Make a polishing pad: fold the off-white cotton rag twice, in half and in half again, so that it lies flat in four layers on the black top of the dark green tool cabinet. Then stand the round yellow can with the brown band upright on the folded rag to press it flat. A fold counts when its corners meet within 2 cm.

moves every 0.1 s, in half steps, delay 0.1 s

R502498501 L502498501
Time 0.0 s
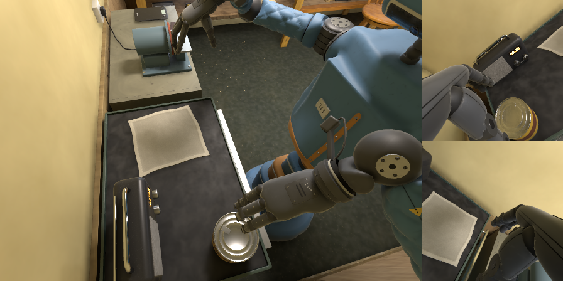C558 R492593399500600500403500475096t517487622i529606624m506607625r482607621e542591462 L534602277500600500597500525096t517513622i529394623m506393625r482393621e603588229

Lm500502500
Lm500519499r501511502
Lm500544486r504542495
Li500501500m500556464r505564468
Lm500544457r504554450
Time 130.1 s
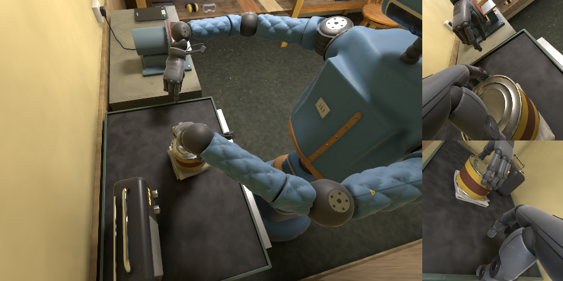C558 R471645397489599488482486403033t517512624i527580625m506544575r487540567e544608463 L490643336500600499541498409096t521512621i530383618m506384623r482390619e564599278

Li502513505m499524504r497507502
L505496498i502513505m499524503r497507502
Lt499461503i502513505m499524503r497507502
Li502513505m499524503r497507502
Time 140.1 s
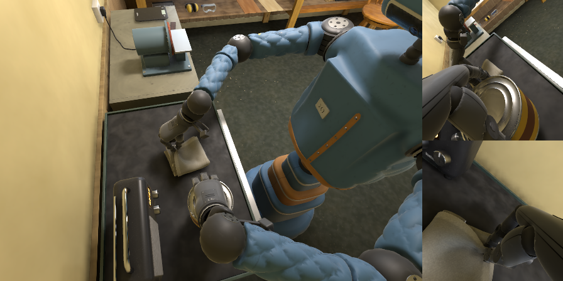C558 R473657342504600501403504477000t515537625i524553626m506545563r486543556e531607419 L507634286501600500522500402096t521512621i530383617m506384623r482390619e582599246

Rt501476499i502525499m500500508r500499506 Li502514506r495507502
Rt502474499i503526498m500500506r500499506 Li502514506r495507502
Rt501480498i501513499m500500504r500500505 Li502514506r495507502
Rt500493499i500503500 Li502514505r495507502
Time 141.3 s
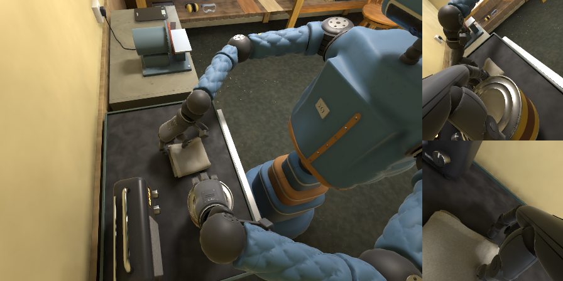C558 R473657342504600501403504477032t517514624i526579625m506544575r487540567e531606419 L507634286501600500522500402096t521512621i530383618m506384623r482390619e582599246

R500470500 Li502514505r494507502
R499458502 Li502514506r494507502
R499454504500496500500 Li502514506r494507502
R500460517499488502500 Li502514506r494507502
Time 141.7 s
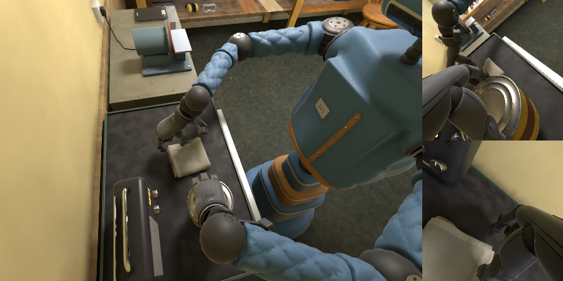C558 R472652342504600501403504477031t517514624i526579625m506544575r487540567e531604419 L507634286501600500522500402096t521512621i530383617m506384623r482390619e582599246

R502472537499478504500 Li503514506r494507502
R503482552498470506500 Li503514505r494507502
R503486556498466506500 Li503514505r494507502
R505486559498464506500 Li503514505r494507502
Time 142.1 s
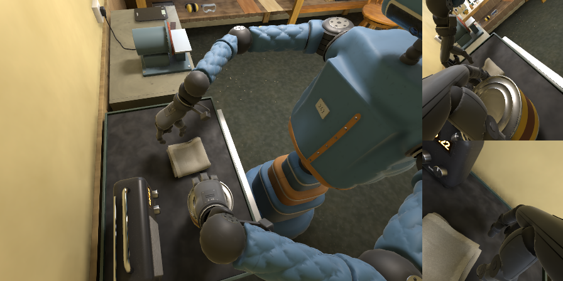C558 R472646348501600501407501462031t517514624i526579625m506544575r487540567e531602428 L507634286501600500522500402096t521512621i530383618m506384623r482390619e582599246

R505484557496464505500e513496566 Li503514506r494508502
R505486557496464505500 Li503514506r494508502
R505484559498464506500 Li503514506r494508502
R504488561498464506500 Li503514506r494507502
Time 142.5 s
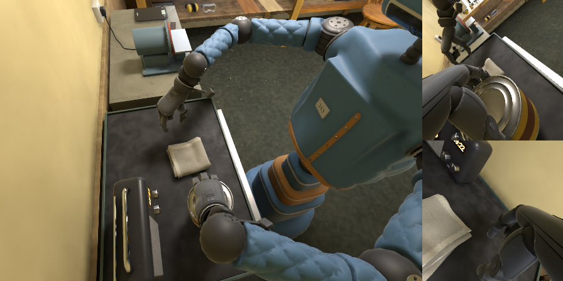C558 R472643361497600498421496439031t517514624i526579625m506544575r487540567e534602443 L507634286501600500522500402096t521512621i530383618m506384623r482390619e582599246

R502490560498464506500 Li503514505r494507502
R501496562498464506500 Li503514505r494507502
R502502566498464506500 Li503514505r494507502
R501506568498464506500 Li503514506r494508502
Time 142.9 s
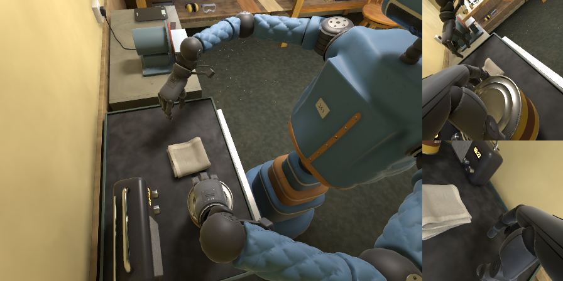C558 R472641374493600495441492420031t517514624i526579625m506544575r487540567e539603455 L507634286501600500522500402096t521512621i530383618m506384623r482390619e582599246

R499508568498464506500 Li503514506r494508502
R500508566498464506500 Li503514506r494508502
R501506564498464506500 Li503514506r494507502
R500504555498470506500 Li503514505r494507502
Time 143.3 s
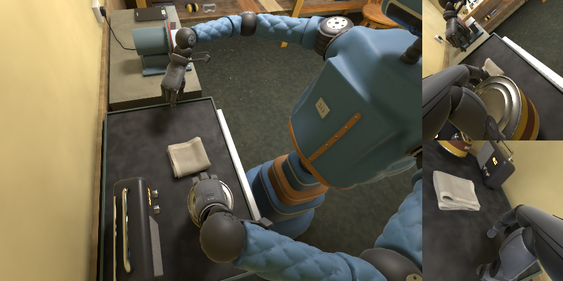C558 R471644388491599491464488407031t517514624i526579625m506544575r487540567e543606462 L507634286501600500522500402096t521512621i530383618m506384623r482390619e582599246

R501502540501478504500 Li503514505r494507502
R502502524501486503500 Li503514505r494507502
Li503514506r494508502
Li503514506r494508502
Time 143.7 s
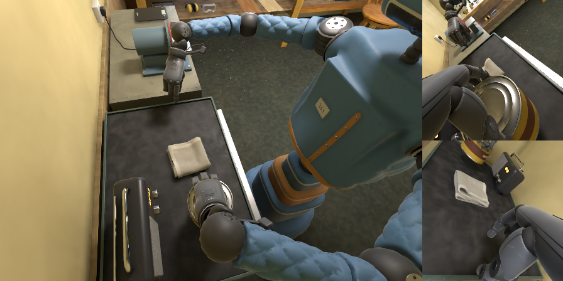C558 R471645398489599489481487403031t517514624i526579625m506544575r487540567e544608463 L507634286501600500522500402096t521512621i530383617m506384623r482390619e582599246

Li503514506r494508502
R504496499 Li503514506r494507502
L501494509i503514505r494507502
L495492526500498500500i503514505r494507502
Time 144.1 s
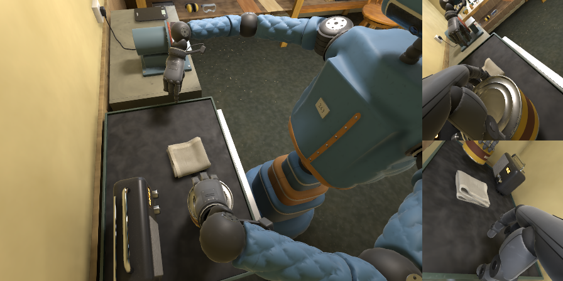C558 R471645398490599489482487403031t517514624i526579625m506544575r487540567e544608463 L507634286501600500522500402096t521512621i530383618m506384623r482390619e582599246

L485490548500494500500i503514505r494507502
L479488567499492502500i503514506r494507502
L476486579501492503500i503514506r494508502e466492543
L474486584501492503500i503514506r494508502e463490551
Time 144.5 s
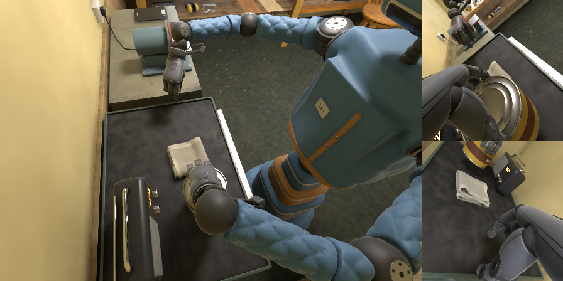C558 R471645398489599489482487403031t517514624i526579625m506544575r487540567e544608463 L503633298500600500526500403096t521512621i530383617m506384623r482390619e578599251

L472486586499492502500i503514506r494507502e462488559
Re497494497 L472490586500492500500t498462502i503514505r494507502e465488564
L474492584502490501500i503514505r494507502e465488564
L474494584501490503500i503514505r494507502
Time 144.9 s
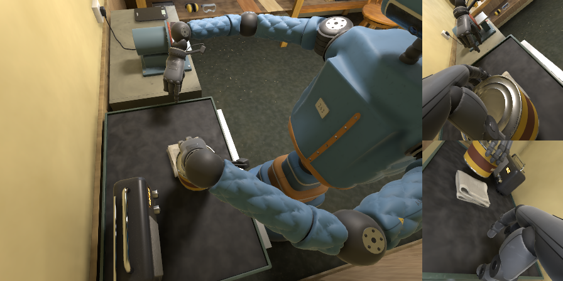C558 R471645398489599489482487403031t517514624i526579625m506544575r487540567e544607464 L496632317501600500532500405096t521512621i530383618m506384623r482390619e570596262

L476498579501492503500i503514506r494508502
L480502567499494502500i502514506r494508502
L484506552499496502500i502514506r494508502
L489510536i502514506r494508502
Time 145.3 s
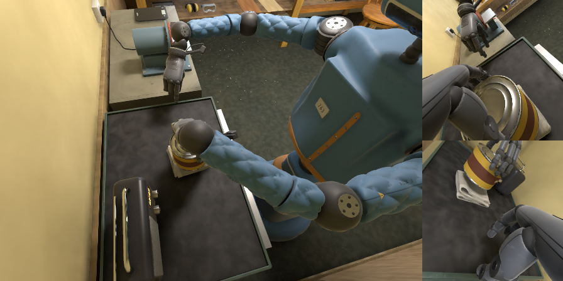C558 R471645398490599489482487403031t517514624i526579625m506544575r487540567e544607464 L490633333500600500537500407096t520512621i530383618m506384623r482390619e565595275

L497508520501498503500i502514506r494507502
L502502507t499462502i502514505r494507502
Li502514505r494507502
Li502514505r494507502
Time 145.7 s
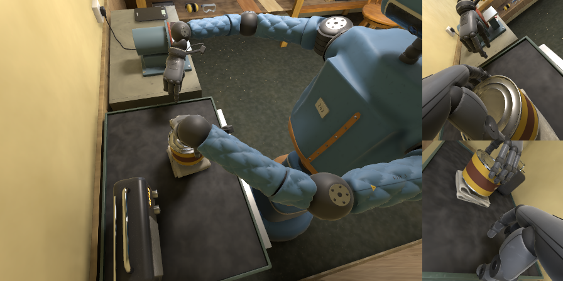C558 R471645398490599489482487403031t517514624i526579625m506544575r487540567e544607464 L488636337499600500538500408096t520512621i530383618m506384623r482390619e564596280

Li502514506r494508502
Li502514506r494508502
Li502514506r494508502
L506492496t500462503i502514506r494507502
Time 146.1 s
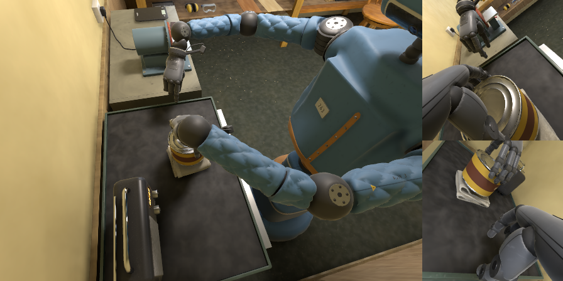C558 R471645398490599489482487403031t517514624i526579625m506544575r487540567e544607464 L488636337499600500538500408096t520512621i530383618m506384623r482390619e564596280

Li502514506r494507502
Li502514505r494507502
Li502514505r494507502
Li502513505r494507502
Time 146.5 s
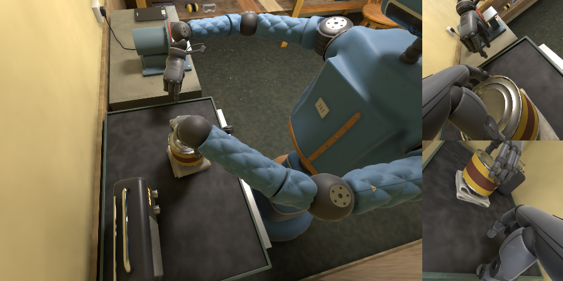C558 R471645398490599489482487403031t517514624i526579625m506544575r487540567e544607464 L489635337499600500538500408096t520513621i530384618m506384623r482390619e564596280

L505494498500500500500t500461503i502513505r494507502
L505498498i502513505r494507502
L504504499i502513505r494507502
L504506499i502513505r494507502
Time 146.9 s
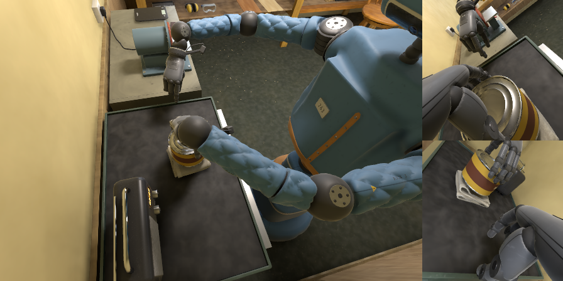C558 R471645398490599489482487403031t517514624i526579625m506544575r487540567e544607464 L489636337500600500538500408096t520513621i530384618m506385623r482391619e564596280

L505506498i502513505r494507502
L505504498i502513505r494507502
L505504498t501461503i502513505r494507502
L504504499i502513505r494507502
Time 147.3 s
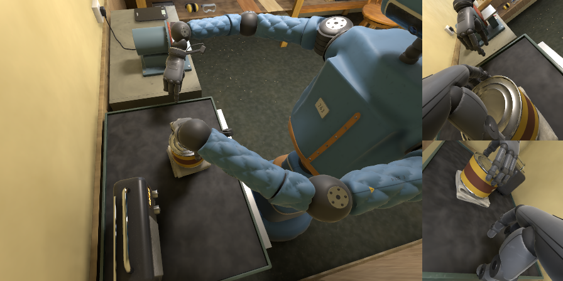C558 R471645398490599489482487403031t517514624i526579625m506544575r487540567e544607464 L489639337500600500538500408096t520513621i530384618m506385623r482391619e564598280

L504506499i502513505r494507502
L504506499i502513505r494507502
L505506498t500461503i502513505r494507502
L505504498i502513505r494507502
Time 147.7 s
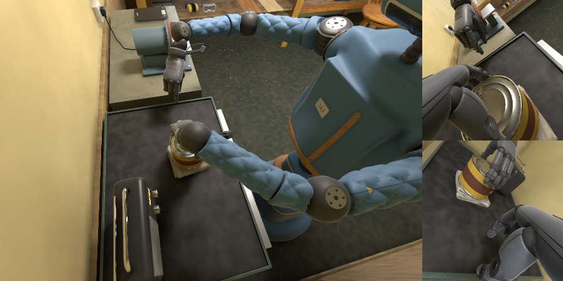C558 R471645398490599489482487403031t517514624i526579625m506544575r487540567e544607464 L489641337500600500538500408096t521513621i530384618m506385623r482391619e564599280

L505504498i502513505r494507502
L505508498i502513505r494507502
L505510498i502513505r494507502
L504492499i502513505r495507502
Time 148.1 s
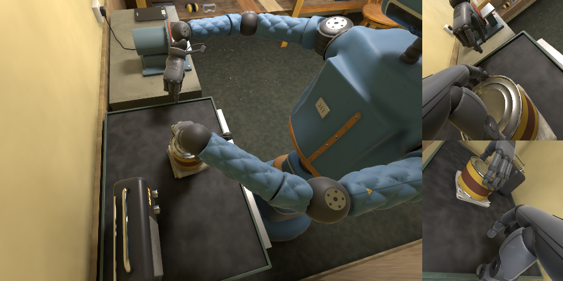C558 R471645398489599489482487403031t517514624i526579625m506544575r487540567e544607464 L489643337499600500538500408096t521513621i530384618m506385623r482391619e564600280

L503492499i502513505r495507502
Li502513505r495507502
Li502513505r495507502
L505496498i502513505r495507502
Li502513505r495507502
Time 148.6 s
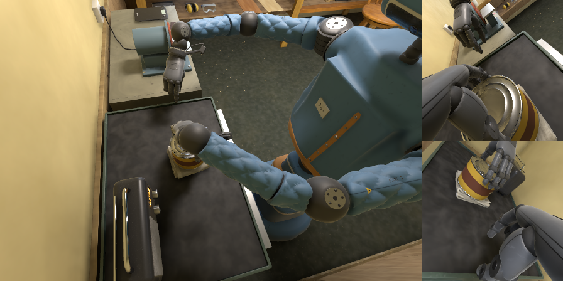C558 R471645398490599489482487403031t517514624i526579625m506544575r487540567e544607464 L489642337500600500538500408096t521513621i530384618m506385623r482391619e564600280

Lt496487504i501495497m500498500r499492497
Lt493514494i501495496m500485494r499486494
Lt493515493i501495496r499486493
Lt496517491i501495495m500485492r499486492
L504500499i501491493m500486491r499487491
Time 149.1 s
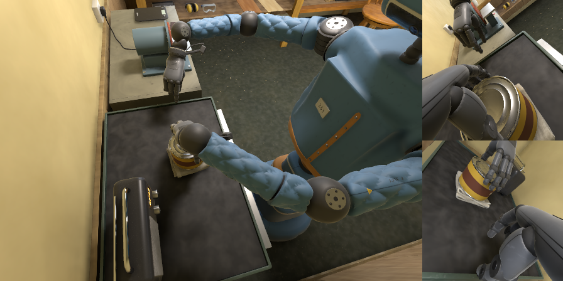C558 R471645398489599489482487403031t517514624i526579625m506544575r487540567e544607464 L489642337499600500538500408096t515521618i531379615m506373619r481379614e564600280

Li501487491r499489492
Lt500503498i501490493m500493496r499492495
Lt500501500m500496499
Lt500498502i500496497m500497499r500497499
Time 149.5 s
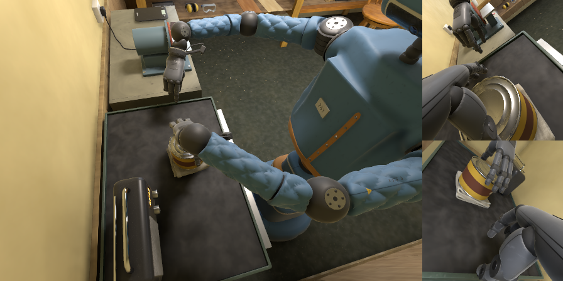C558 R471645398490599489482487403031t517514624i526579625m506544575r487540567e544607464 L489642337499600500538500408096t514529613i532367606m506359611r479365605e564600280

Lm500496498r500498498
Lm500497497
Lt500504498i500499499m500497498
hold
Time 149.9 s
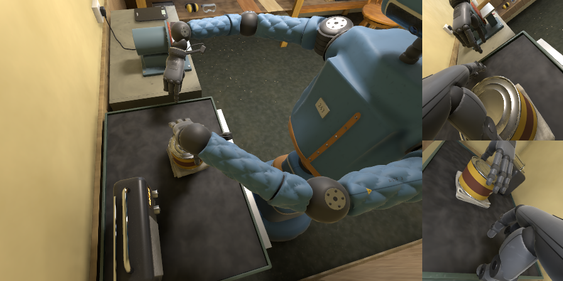C558 R471645398490599489482487403031t517514624i526579625m506544575r487540567e544607464 L489642337499600500538500408096t515523617i533363603m506354608r479362603e564600280

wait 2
L503480499
L503462499
L505446498
L508438496
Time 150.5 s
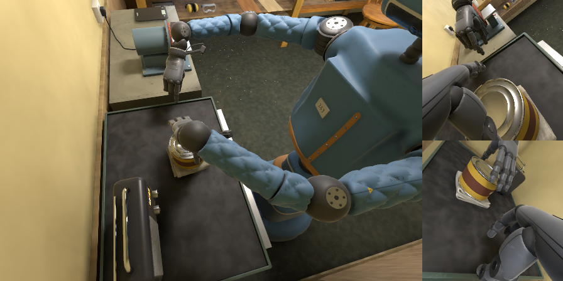C558 R471645398490599489482487403031t517514624i526579625m506544575r487540567e544607464 L489639337499600500538500408096t515524617i533362602m506353608r479361602e564598280

L513434494
L520432490
L535426485
L545422480e511462462
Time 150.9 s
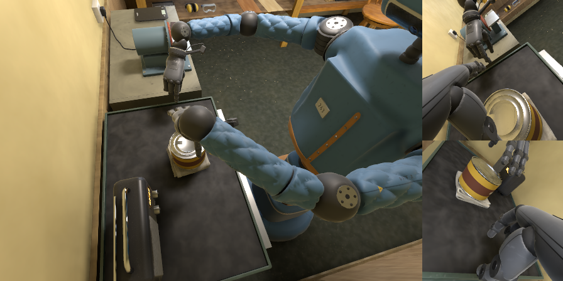C558 R471645398490599489482487403031t517514624i526579625m506544575r487540567e544607464 L491625336499600500538500408096t515525617i533362602m506353608r479361602e564592278

L547422476e516464461
L544430477e516470467
L533448484e509476482
L523464489
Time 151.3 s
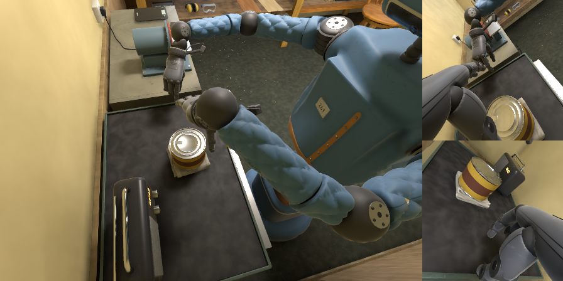C558 R471645398489599489482487403031t517514624i526579625m506544575r487540567e544607464 L500609332499600500538500408096t515525616i533362602m506353608r479361602e568585269

L513480494
hold
hold
hold
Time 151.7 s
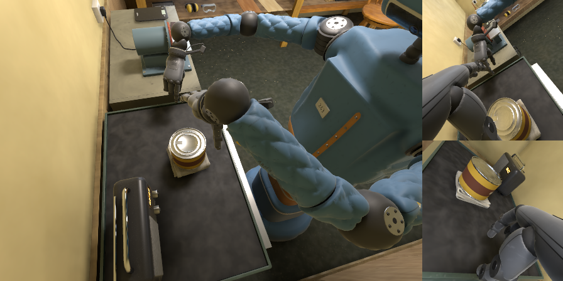C558 R471645398490599489482487403031t517514624i526579625m506544575r487540567e544607464 L502605330499600500538500408096t515525616i533362602m506353608r479361602e569583267

L504498499
hold
hold
hold
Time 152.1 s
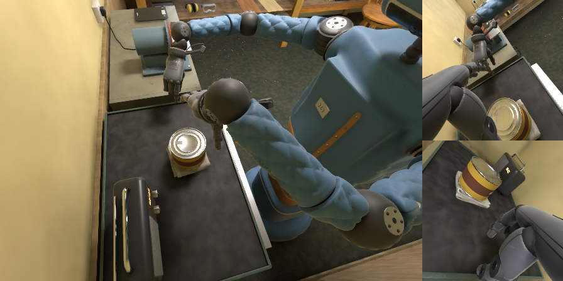C558 R471645398489599489482487403031t517514624i526579625m506544575r487540567e544607464 L502605330499600500538500408096t515525616i533362602m506353608r479361602e569583267

hold
hold
hold
hold
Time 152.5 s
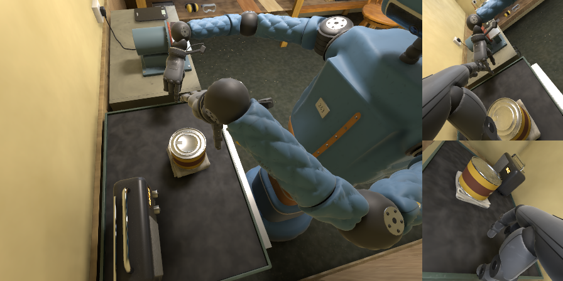C558 R471645398489599489482487403031t517514624i526579625m506544575r487540567e544607464 L502605330499600500538500408096t515525616i533362602m506353608r479361602e569583267

done
